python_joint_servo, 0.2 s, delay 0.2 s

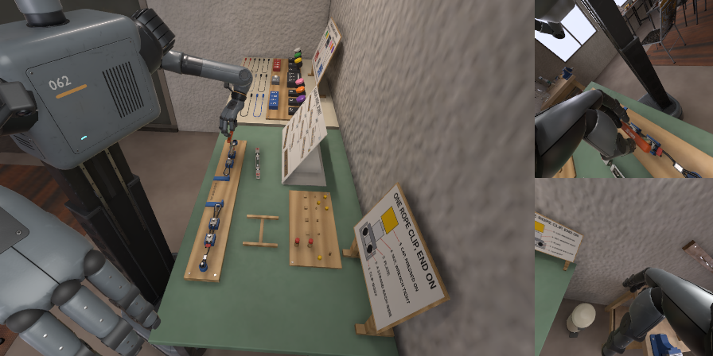R joints 27 50 8 138 55 -115 40, 477 -282 532, 0 0 -100, 100 0 0, 96, tips 17 -13 122, 29 106 123, 6 107 125, -18 107 121. L joints -57 36 36 113 90 -97 -121, 71 496 159, 1 0 -100, 1 100 0, 30, tips 17 -24 124, 26 -70 124, 6 -70 125, -13 -40 66. Torso joints 864. Base. Camera 671 -299 794, -34 65 -68, 88 47 2
right.servo_j([0.463, 0.881, 0.132, 2.403, 0.955, -2.009, 0.697])
right.gripper.move(0.096)
right.move_thumb(0.017, -0.013, 0.122)
right.move_index(0.029, 0.106, 0.123)
right.move_middle(0.006, 0.107, 0.125)
right.move_ring(-0.018, 0.107, 0.121)
left.servo_j([-0.996, 0.631, 0.631, 1.965, 1.575, -1.694, -2.111])
left.gripper.move(0.030)
left.move_thumb(0.017, -0.024, 0.124)
left.move_index(0.026, -0.070, 0.124)
left.move_middle(0.006, -0.070, 0.125)
left.move_ring(-0.013, -0.040, 0.066)
torso.move(0.864)
base.move(0.000, 0.000, 0.000)

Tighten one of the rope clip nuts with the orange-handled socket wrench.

right.servo_j([0.460, 0.880, 0.132, 2.402, 0.953, -2.006, 0.695])
left.servo_j([-0.940, 0.241, 0.849, 2.027, 1.499, -1.560, -1.618])
left.move_thumb(0.017, -0.024, 0.123)
left.move_index(0.025, -0.070, 0.124)
left.move_middle(0.006, -0.070, 0.124)
left.move_ring(-0.013, -0.041, 0.066)
